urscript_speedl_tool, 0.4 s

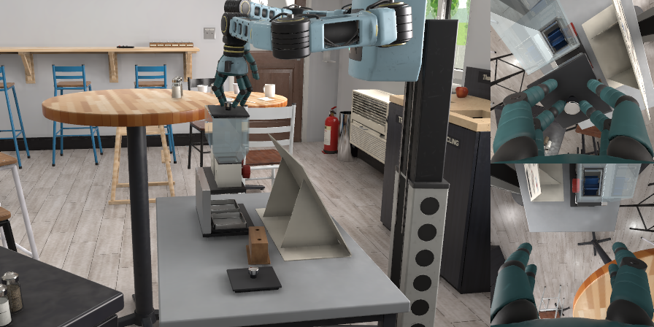R -26 187 1871, 0 100 0, -99 0 -17, 112, tips 19 -66 131, 19 66 132, -19 66 131, -19 -66 131. L -40 236 1601, -5 100 6, 94 7 -34, 42, tips 18 29 131, 19 -29 131, -19 -18 131, -19 18 131. Base. Camera 633, 0 26 97, 100 -1 0

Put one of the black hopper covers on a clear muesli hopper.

speedl(in_tool([0.000, 0.000, 0.000, 0.00, 0.00, 0.00]), a=5) # right
rq_move(0) # right
set_thumb([0.000, 0.000, 0.000]) # right
set_index([0.000, 0.000, 0.000]) # right
set_middle([0.000, 0.000, 0.000]) # right
set_ring([0.000, 0.000, 0.000]) # right
speedl(in_tool([0.002, -0.008, 0.020, -0.21, -0.07, -0.01]), a=5) # left
rq_move(158) # left
set_thumb([0.000, 0.000, 0.000]) # left
set_index([0.000, 0.000, 0.000]) # left
set_middle([0.000, 0.000, 0.000]) # left
set_ring([0.000, 0.000, 0.000]) # left
set_base([0.000, 0.000, 0.000])
